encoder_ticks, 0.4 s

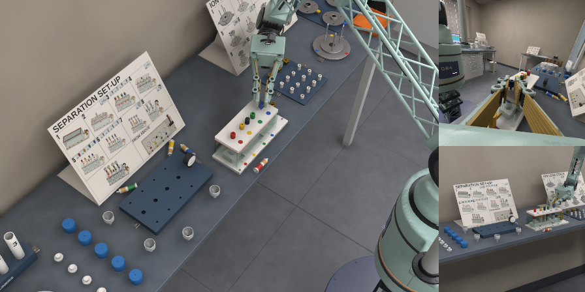R joints 23 66 85 38 104 18, 676 -52 137, -49 85 -17, 87 50 -1, 14. Torso joints 160. Camera 30 1064 1492, 37 -50 -78, -80 -60 1
2307,2797,3014,2480,3227,2254,14,160

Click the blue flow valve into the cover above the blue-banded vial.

2307,2801,3012,2479,3224,2253,0,160
